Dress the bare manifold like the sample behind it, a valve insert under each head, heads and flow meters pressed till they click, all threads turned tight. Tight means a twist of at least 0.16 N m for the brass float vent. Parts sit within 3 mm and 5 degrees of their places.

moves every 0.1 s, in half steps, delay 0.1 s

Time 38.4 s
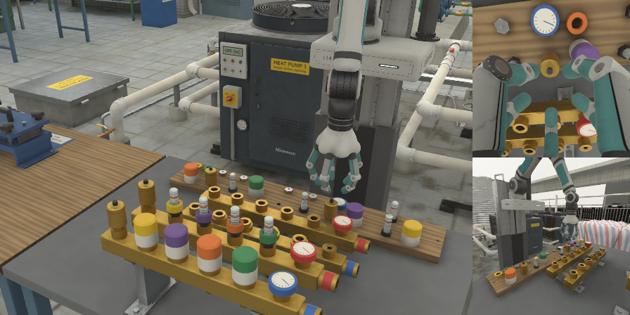C528 R564651499500600500503500400054t500465647i534489646m521529646r479529647l466489646e578500550

hold
hold
R499518502t500504500i497501500m498497500r502497500l503501500
R500542500t500505500i496502500m497496500r503496500l504501500
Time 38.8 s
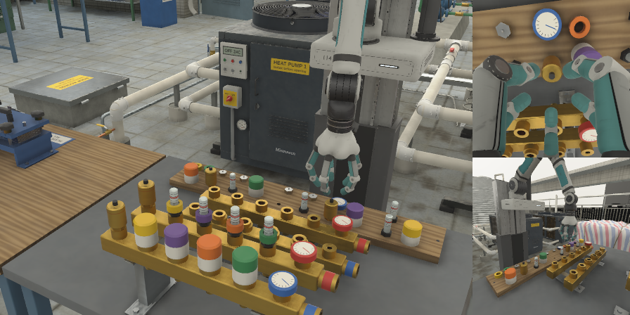C528 R564652499500600500503500400053t500466647i533489646m520528646r479528647l467489646e578501549

R500558500t500504500i496502500l504501500
R499560502t500503499i496501499m498497499r503497499l504501499
R498544503t500507498i491503497m495493497r505492497l509503497
R499524502t500499500i499500500m500500501r500499500l501500500
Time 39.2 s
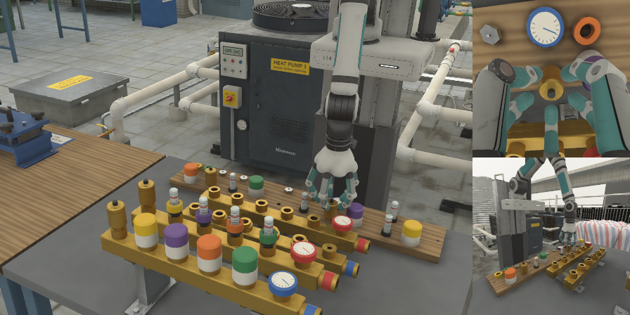C528 R564664499500600500503500400042t500471646i528491646m517523646r483523646l472491646e576510542

R499508502t500498501m501501501r499501501
hold
hold
Rt500502500i500500501m499499500r501499500l500500501
Rt500506500i496501501m497496500r503496500l504502501
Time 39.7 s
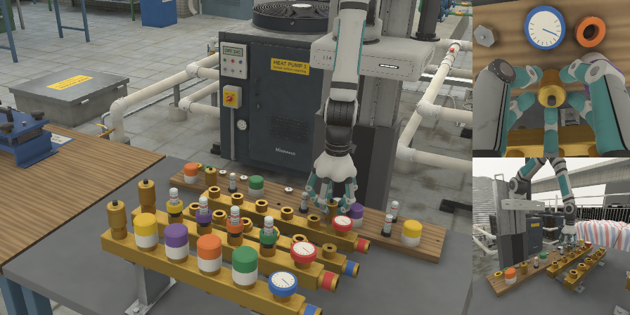C528 R564666498500600500503500400044t500470647i528491646m518524647r482524647l472490646e576511542

Rl504502500
Rt500505500i495502500m497496500r503496500l505502500
Rt500505500i494502500m497496500r503496500l506502500
Rt500505500i494502500m497496500r503496500
